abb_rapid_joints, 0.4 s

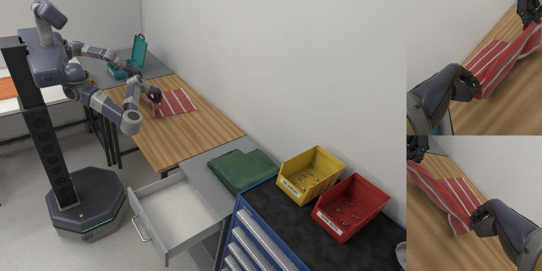R joints 53 73 -91 115 42 -62 47, 499 -121 938, 15 5 -99, 93 33 16, 0, tips 16 48 121, 23 60 126, 4 56 125, -12 51 122, -28 53 109. L joints 56 73 -92 116 42 -62 47, 495 131 937, 15 -5 -99, -93 32 -16, 0, tips 17 -47 122, 23 -59 127, 4 -54 125, -12 -49 122, -28 -51 109. Torso joints 554. Base. Camera -90 -1440 1857, 46 62 -63, 83 -55 8
T_ROB_R: MoveAbsJ [53.4,72.6,-90.5,114.7,41.7,-62.3,46.8], vmax, fine, tool0;
T_ROB_R: g_MoveTo 0.0;
T_ROB_R: Set_thumb [15.6,47.6,121.3];
T_ROB_R: Set_index [22.6,59.6,126.1];
T_ROB_R: Set_middle [3.9,56.3,125.1];
T_ROB_R: Set_ring [-12.4,50.8,121.8];
T_ROB_R: Set_little [-28.0,52.7,109.0];
T_ROB_L: MoveAbsJ [55.7,73.4,-91.7,115.9,41.6,-61.6,47.4], vmax, fine, tool0;
T_ROB_L: g_MoveTo 0.0;
T_ROB_L: Set_thumb [16.8,-46.5,121.6];
T_ROB_L: Set_index [23.2,-59.1,126.7];
T_ROB_L: Set_middle [3.9,-54.4,125.1];
T_ROB_L: Set_ring [-12.5,-49.2,121.7];
T_ROB_L: Set_little [-27.7,-51.3,109.4];
Set_torso [553.9];
Set_base [0.0,0.0,0.0];

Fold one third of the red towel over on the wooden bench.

T_ROB_R: MoveAbsJ [57.3,69.4,-97.2,119.9,37.2,-63.1,49.0], vmax, fine, tool0;
T_ROB_R: Set_thumb [20.6,76.7,102.8];
T_ROB_R: Set_index [19.2,34.5,115.0];
T_ROB_R: Set_middle [4.8,44.9,119.6];
T_ROB_R: Set_little [-27.9,52.6,109.0];
T_ROB_L: MoveAbsJ [59.4,69.5,-97.9,121.1,36.8,-63.1,48.8], vmax, fine, tool0;
T_ROB_L: Set_thumb [20.5,-77.1,102.5];
T_ROB_L: Set_index [19.0,-32.7,114.5];
T_ROB_L: Set_middle [5.0,-43.6,118.9];
T_ROB_L: Set_little [-27.6,-51.7,109.4];
Set_base [0.0,0.1,0.0];
